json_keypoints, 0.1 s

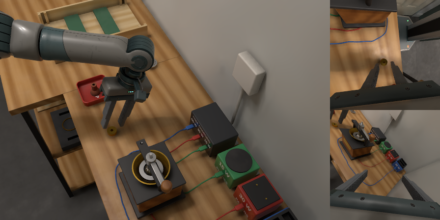R 579 -231 164, 71 31 -63, 65 -64 42, 128. L 568 232 46, -37 -2 -93, -93 -7 37, 43. Camera 503 -313 831, 23 55 -80, 93 -36 2
{"right": {"points": [494.0, -268.6, 240.2, 531.0, -184.2, 133.4, 627.2, -278.3, 195.0]}, "left": {"points": [612.8, 235.0, 157.0, 539.0, 230.0, 57.3, 597.7, 234.2, 33.8]}}

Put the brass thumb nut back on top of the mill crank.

{"right": {"points": [493.5, -268.3, 240.4, 530.6, -184.0, 133.6, 626.8, -278.1, 195.4]}, "left": {"points": [586.7, 230.6, 164.2, 533.5, 227.1, 52.1, 595.6, 231.6, 40.4]}}
